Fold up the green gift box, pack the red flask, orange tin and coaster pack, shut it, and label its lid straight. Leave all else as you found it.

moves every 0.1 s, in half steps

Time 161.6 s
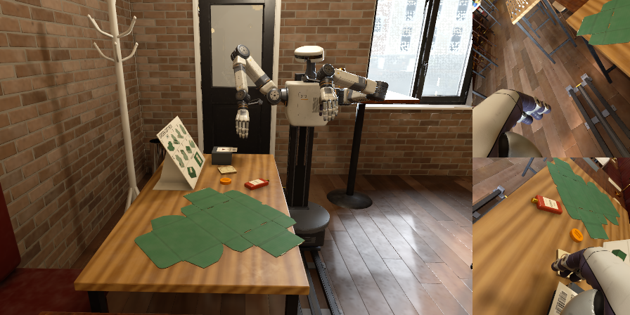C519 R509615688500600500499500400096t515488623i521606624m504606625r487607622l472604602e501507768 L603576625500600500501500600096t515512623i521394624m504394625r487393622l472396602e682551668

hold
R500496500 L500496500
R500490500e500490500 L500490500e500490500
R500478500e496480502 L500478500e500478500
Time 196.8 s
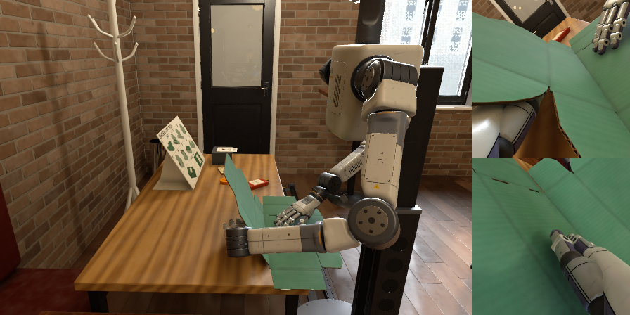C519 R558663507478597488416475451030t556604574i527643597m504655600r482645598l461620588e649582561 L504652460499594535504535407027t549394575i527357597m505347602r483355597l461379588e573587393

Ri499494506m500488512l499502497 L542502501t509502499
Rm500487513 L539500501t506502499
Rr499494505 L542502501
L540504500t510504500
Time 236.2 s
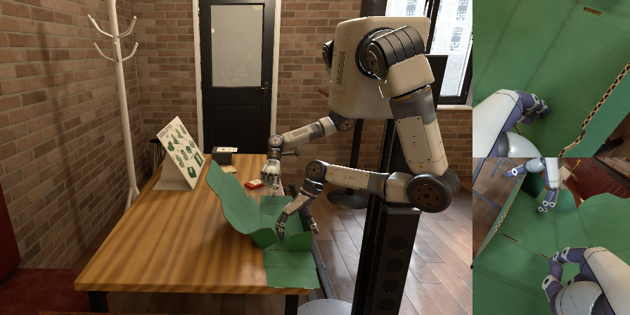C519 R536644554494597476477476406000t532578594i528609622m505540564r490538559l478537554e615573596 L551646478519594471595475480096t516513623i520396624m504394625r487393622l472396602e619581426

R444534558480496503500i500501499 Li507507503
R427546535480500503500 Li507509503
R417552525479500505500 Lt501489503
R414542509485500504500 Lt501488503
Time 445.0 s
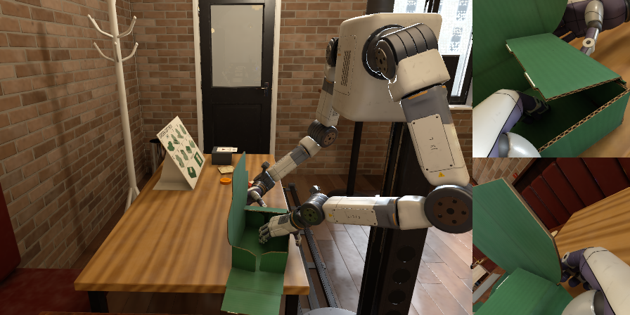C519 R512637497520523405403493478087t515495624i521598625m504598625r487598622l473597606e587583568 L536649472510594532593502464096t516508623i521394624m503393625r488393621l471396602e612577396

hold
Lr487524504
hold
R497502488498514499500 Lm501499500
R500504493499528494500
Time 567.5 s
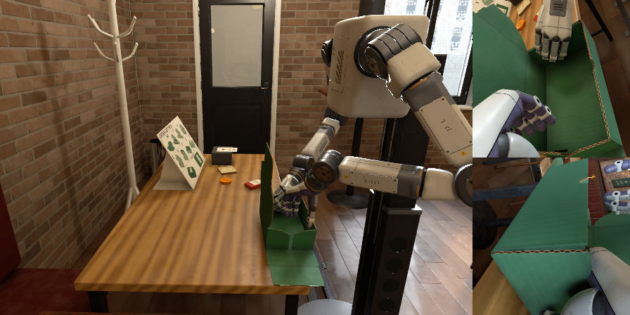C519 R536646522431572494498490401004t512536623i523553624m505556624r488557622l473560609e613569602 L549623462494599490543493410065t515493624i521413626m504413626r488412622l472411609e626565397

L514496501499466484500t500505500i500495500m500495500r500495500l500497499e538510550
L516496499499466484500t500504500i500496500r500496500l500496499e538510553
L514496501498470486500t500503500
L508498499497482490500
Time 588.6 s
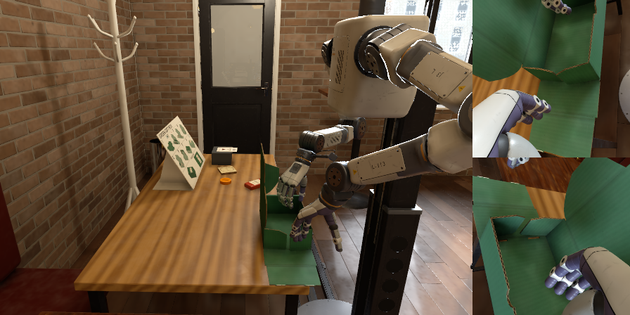C519 R551628500505600504426507433046t515516625i521577625m504577626r487577622l473580609e621579576 L555622430513598484562479425096t515512623i521394624m504394625r487393622l472396602e597523359

hold
R500500500
hold
R502500497 L500502497
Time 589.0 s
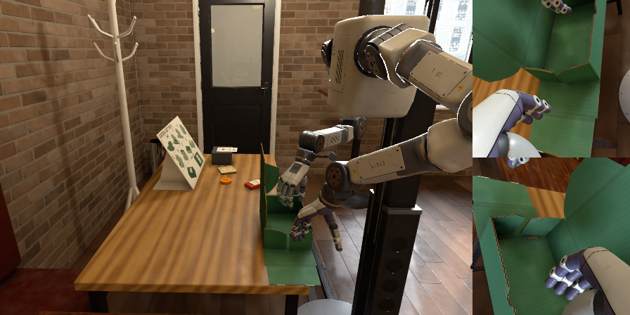C519 R551628500505600504426506433046t515516625i521577625m504577626r487577622l473580609e621579576 L555622430513598484562479425096t515512623i521394624m504394625r487393622l472396602e597523359

hold
L501500498
hold
hold
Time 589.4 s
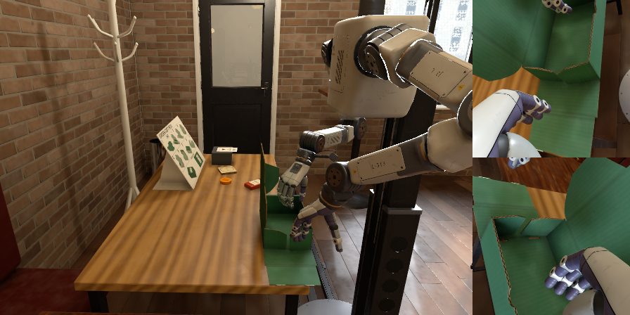C519 R551628500505600504426506433046t515516625i521577625m504577626r487577622l473580609e621578576 L555622430513598484562479425096t515512623i521394624m504394625r487393622l472396602e597523359

hold
R496504499500502500500
R473530500500510500500
R452560502499516502500
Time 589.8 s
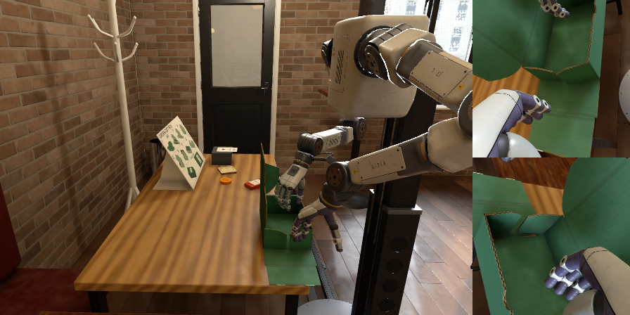C519 R548632500505600504423506436046t515516625i521577625m504577626r487577622l473580609e620579574 L555622430513598484562479425096t515512623i521394624m504394625r487393622l472396602e597523359

R454584506499514502500
R470590510
R486572509
R494550505
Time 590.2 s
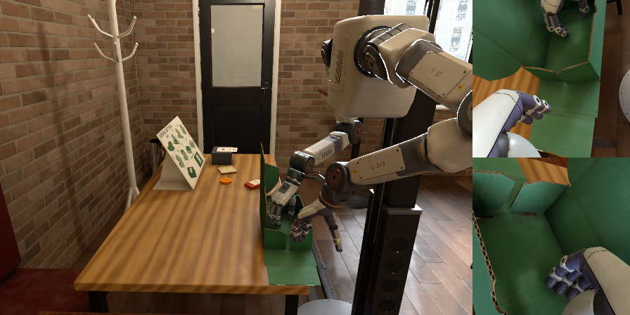C519 R542649501505600503420506440046t515516625i521577625m504577626r487577622l473580609e616581572 L555622430513598484562479425096t515512623i521394624m504394625r487393622l472396602e597523359

R500534500
R503530502m500501500
R506532505m500503501
Ri500505502m500505502
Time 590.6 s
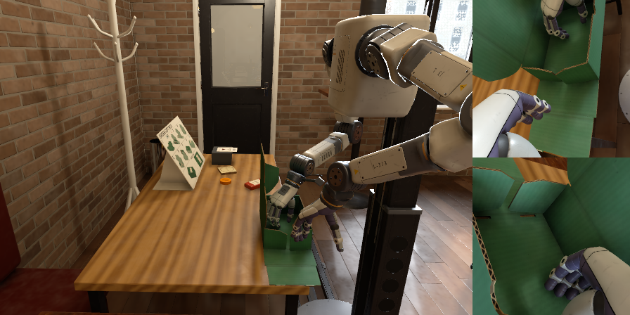C519 R541650500502600501420502440042t515516624i521573624m504573624r487577622l473580609e615581571 L556622430513598484562479425096t515512623i521394624m504394625r487393622l472396602e597523359

Ri500506502m500506502
Ri500507502m500507502
Ri501508502m500508502
Rt501501500i501509502m500508502
Rt501501500i501510502m500508502 L496500499
Ri501511502m500508502 L493500500
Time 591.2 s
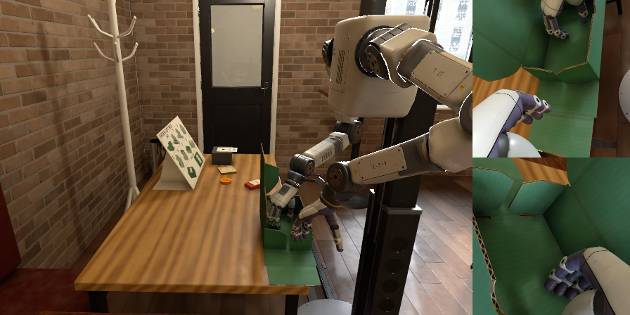C519 R541650500502600500420501440043t515516624i521573624m504575624r487577622l473580609e615582572 L556622430513598484562479425096t515512623i521394624m504394625r487393622l472396602e597523359

Rt501501500m500508502
Ri501512502m500508502
Rt501501500i501513502m500508502
Ri501514502m500508503
Ri501514502m500508503
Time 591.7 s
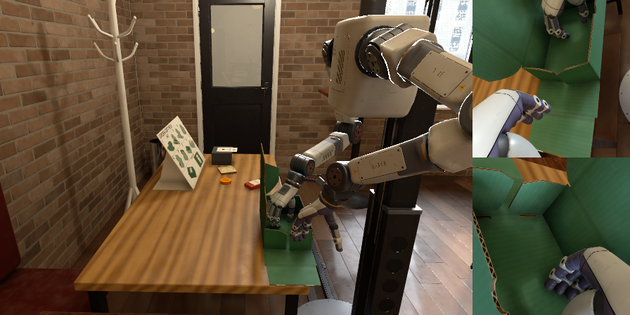C519 R541650501501600500420501440043t515517624i521574625m504577625r487577622l473580609e616581572 L555622430513598484562479425096t515512623i521394624m504394625r487393622l472396602e597523359

Ri501515502
hold
Ri501516501
Rt499499500
Ri501517501
hold
Ri501518500m499507502
Ri502519500
hold
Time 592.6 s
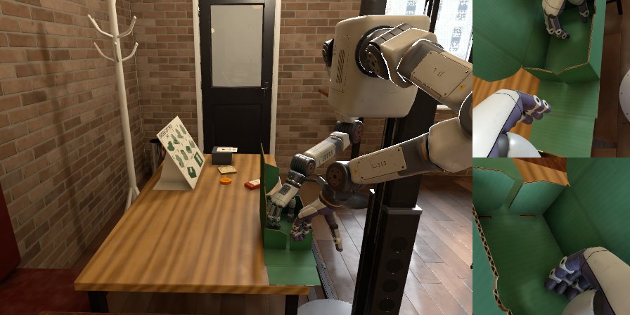C519 R541650501501600500420501440045t515516624i521575625m504578625r487577622l473580609e616581572 L555622430512598484562479425096t515512623i521394624m504394625r487393622l472396602e597523359

Ri502519500
Ri502520500
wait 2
Rt501500500
hold
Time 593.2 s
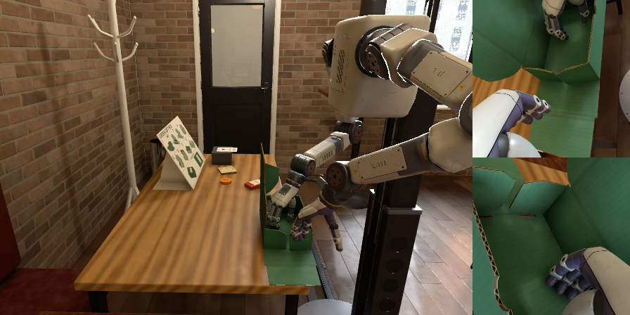C519 R541650501501600500420501440047t515516624i521580625m504578625r487577622l473580609e616581572 L555622430512598484562479425096t515512623i521394624m504394625r487393622l472396602e597523359

Rt501502500i500509501m500504502
Rt501506499i500500501m500500501
Rt501510499i499496500m500498500
Ri499496500m500498500
Rt500503500
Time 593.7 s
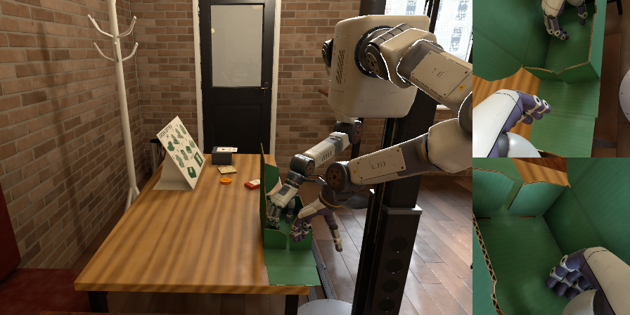C519 R541650500501600500420501440038t515522624i521576624m504575624r487577622l473580609e615581572 L555622429513598484562479425096t515512623i521394624m504394625r487393622l472396602e597523359

Rt500501500
Rt500499500i500499501m500502501
Rt500498501
Rt500497501i500500501
Le513506502
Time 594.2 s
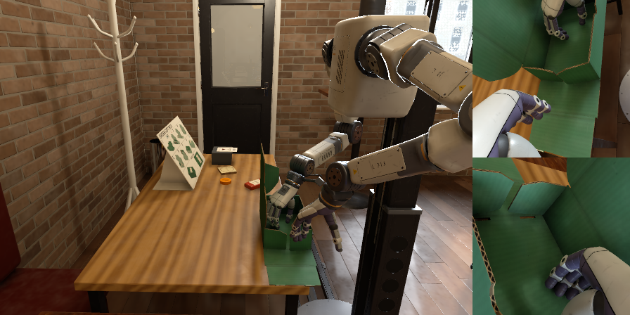C519 R541650500502600500420501440038t515522624i521576625m504574624r487577622l473580609e615582571 L555622430513598484562479425096t515512623i521394624m504394625r487393622l472396602e597523359

R510530510t500496500 Le532516507
Le546524512
Ri500501501 Le553530516
Le558534523
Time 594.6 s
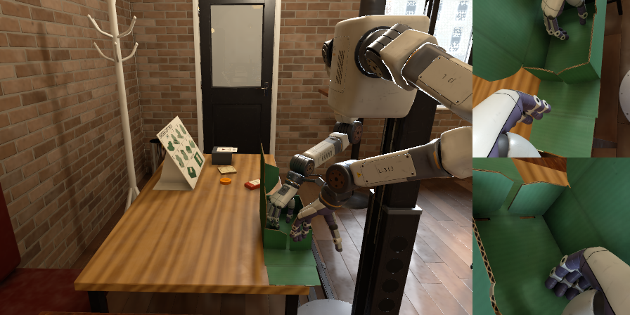C519 R541650500501600500420501440040t515520624i521576624m504574624r487577622l473580609e615582572 L555622430513598484562479425096t515512623i521394624m504394625r487393622l472396602e605528362

Le563538529
Le565542536
Le568546543
Le568548550
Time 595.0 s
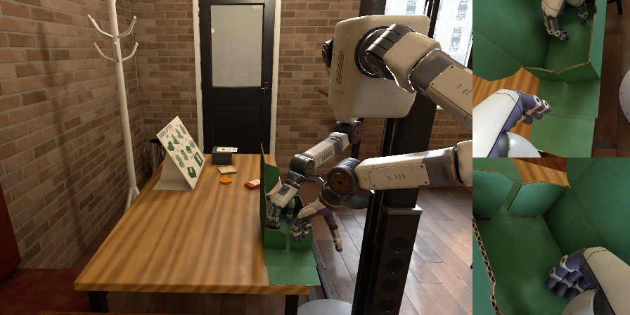C519 R541650500501600500420501440040t515520624i521576624m504574624r487577622l473580609e615582572 L555622430513598484562480425096t515512623i521394624m504394625r487393622l472396602e618536369

Le566550559
Le563554566
Le560554574
L497500498e552554581
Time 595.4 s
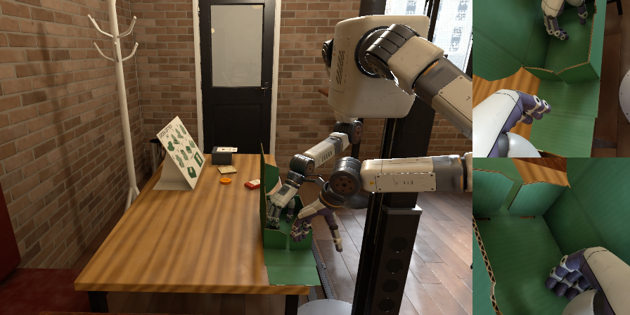C519 R541650500501600500420501440040t515520624i521576624m504574624r487577622l473580609e615582572 L555622430513598484562480424096t515512623i521394624m504394625r487393622l472396602e632547382

Le546554589
Le540556594
Le525542573
hold
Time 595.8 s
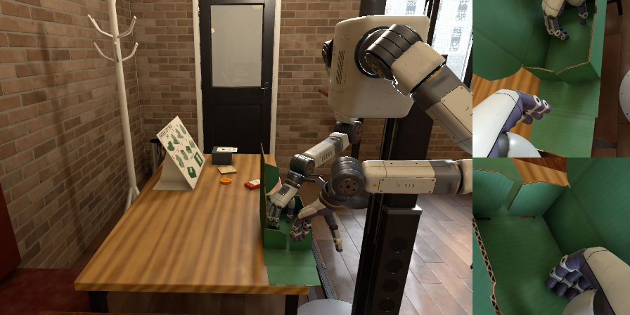C519 R541650500501600500420501440041t515520624i521576625m504574624r487577622l473580609e615582572 L555622430513598484562480424096t515512623i521394624m504394625r487393622l472396602e640557400

hold
hold
hold
hold
hold
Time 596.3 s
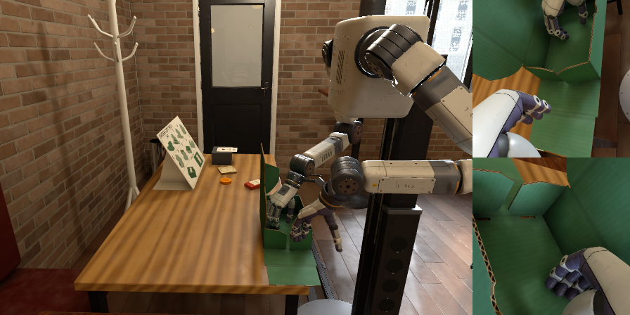C519 R541650500501600500420501440041t515519624i521576624m504574624r487577622l473580609e615582572 L555622429513598484562480424096t515512623i521394624m504394625r487393622l472396602e640558401

L499506494511492506500
R508532509 L501512486523484509500
L504514481528480513500
L501512481528478513500
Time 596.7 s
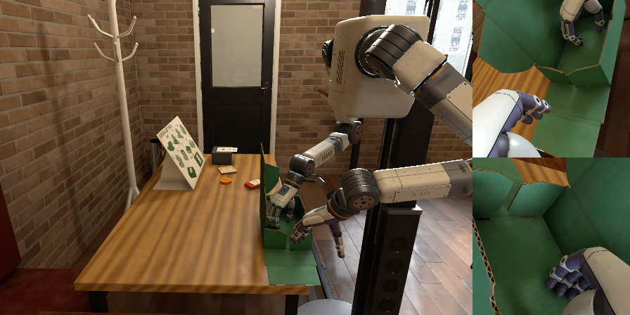C519 R541650500501600500420501440041t515519624i521575624m504574624r487577622l473580609e615582571 L556624427506600501572496430096t515512623i521394624m504394625r487393622l472396602e644554402

L500514480528478513500e527484517
L500514480528480513500
L501514481528480513500
L501514481528478513500
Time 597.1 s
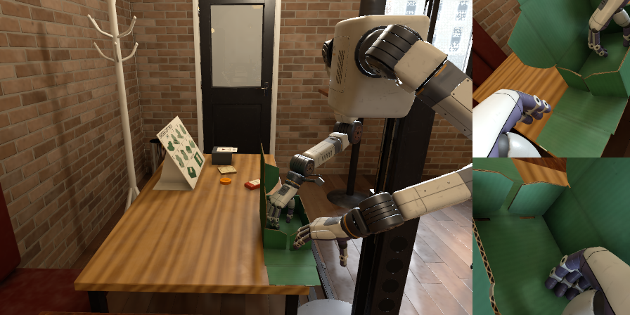C519 R540650500501600500420501440041t515519624i521575624m504574624r487577622l473580609e615582571 L556627424495598521581517443096t515512623i521394624m504394625r487393622l472396602e649552405

L501516481528478513500
L501516481528480513500
L500514483528480513500
L500514483528480513500
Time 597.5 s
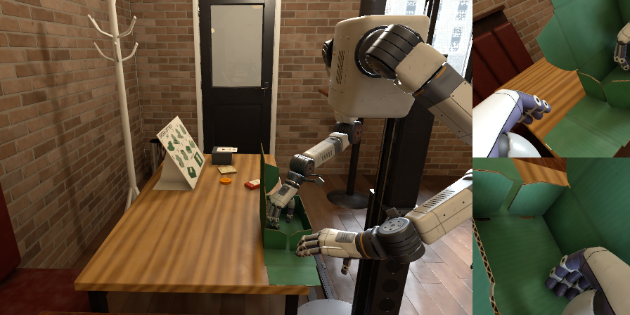C519 R540650500501600500420501440041t515519624i521575624m504574624r487577622l473580609e615582571 L556629421481590538586535462096t515512623i521394624m504394625r487393622l472396602e650555413

L502514484526478515500
L502516484528478513500
L502516484528480513500
L500516483528480513500
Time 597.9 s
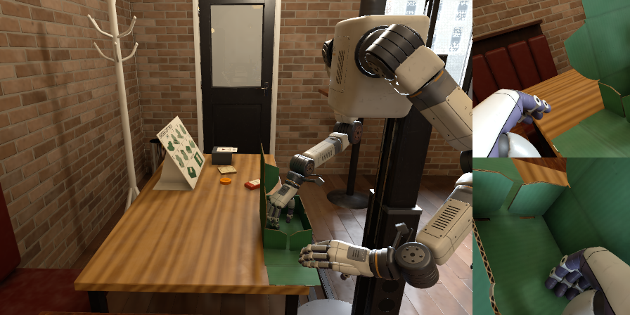C519 R540650500501600500420501440041t515519624i521575624m504574624r487577622l473580609e615582571 L557632418464578551585550484096t515512623i521394624m504394625r487393622l472396602e648561422

L502518484528480513500
L502518484528480513500
L501518486528480513500
L501518486528480513500
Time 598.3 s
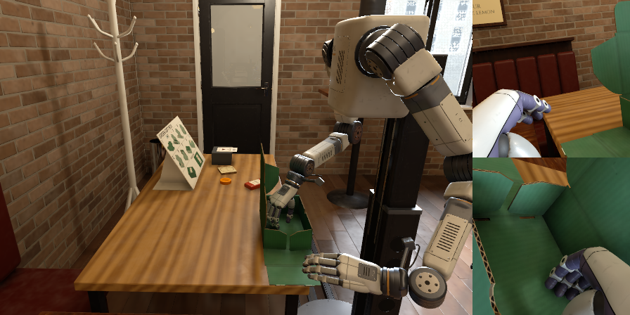C519 R540650500501600500420501440041t515519624i521575624m504574624r487577622l473580609e615582571 L557635415449562559580559507096t515512623i521394624m504394625r487393622l472396602e643568428

L502518487528480513500
L501518486526480512500
L498524489524482511500
L494536495521484508500
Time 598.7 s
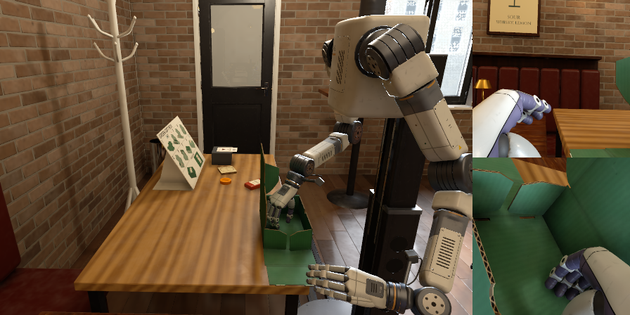C519 R540650500501600500420501440041t515519624i521575624m504574624r487577622l473580609e615582571 L557638412435545561572563530096t515512623i521394624m504394625r487393622l472396602e635573431

L485560506514490505500
L470576520
L445556537
L433522547e473514517
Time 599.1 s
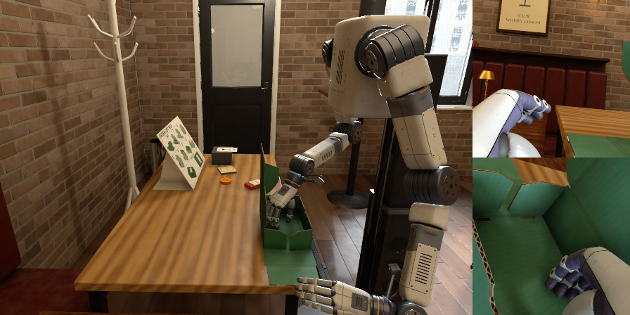C519 R540650500501600500420501440041t515518624i521575624m504573624r487577622l473580609e615582571 L549650417432541561570563535096t515512623i521394624m504394625r487393622l472396602e621580430

L451504536
hold
hold
hold
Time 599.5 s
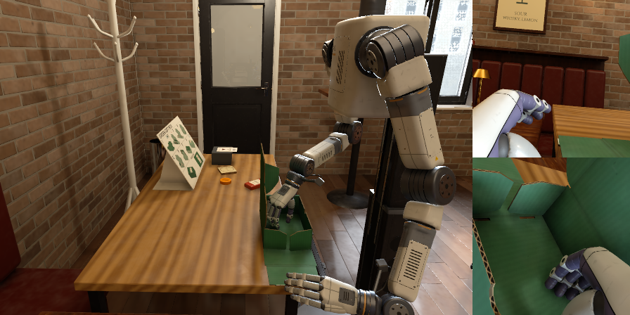C519 R540650500501600500420501440041t515519624i521575624m504574624r487577622l473580609e615582571 L545650421433542561570563534096t515512623i521394624m504394625r487393622l472396602e620581432

hold
L497500500
hold
L497492500
L499472502
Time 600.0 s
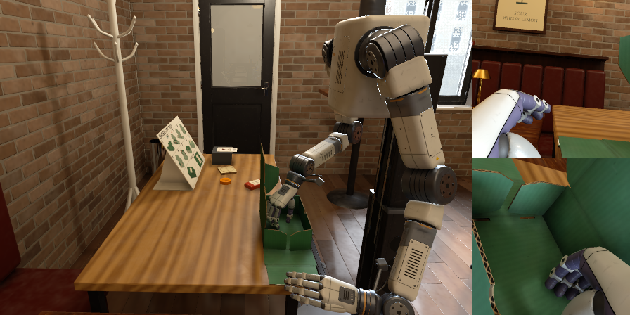C519 R540650500501600500420501440041t515518624i521575624m504574624r487577622l473580609e615582571 L544649421433542561570563534096t515512623i521394624m504394625r487393622l472396602e621581433

L499454502
L496448505503496500500
L495450506504494501500
L493452510506494499500
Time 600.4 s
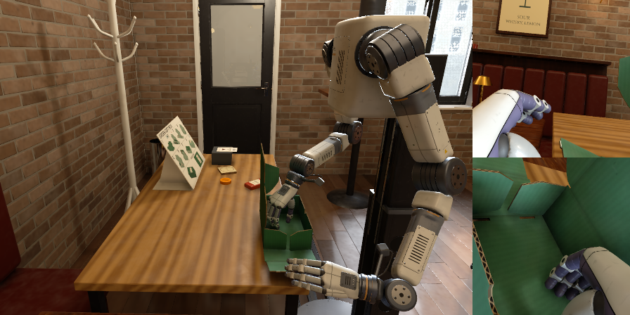C519 R540650500501600500420501440041t515518624i521575624m504574624r487577622l473580609e615582571 L544638422431541560569562537096t515512623i521394624m504394625r487393622l472396602e630577438

L492450511506494499500i500501501r500501500e539478521
L491452516506492499500e540476513
L490456520507492500500t500498501m500501500r500501500l500501500e538476509
L487460525507494500500e535476506
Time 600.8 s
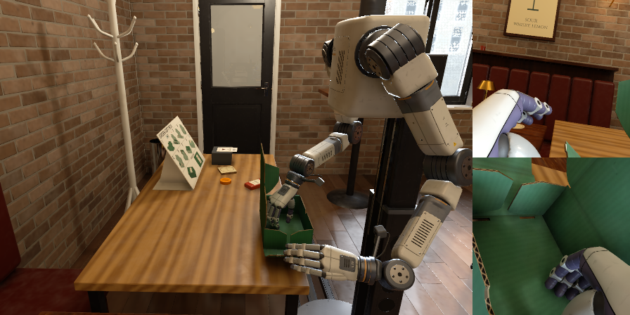C519 R540650500501600500420501440041t515518624i521575624m504574624r487577622l473580609e615582571 L543628425429539558568560543096t514512623i521397625m504394625r487394622l472397603e638572441

L485462531506494499500t501496501i499500500m500503500r500502500l500501501e531478505
L482466534504494501500t502496501l501502502e528478506
L484472538t501495502i500502500m500499500r500504500l500503502e522482504
L483480543t501492502i500503501m500501500e516486499
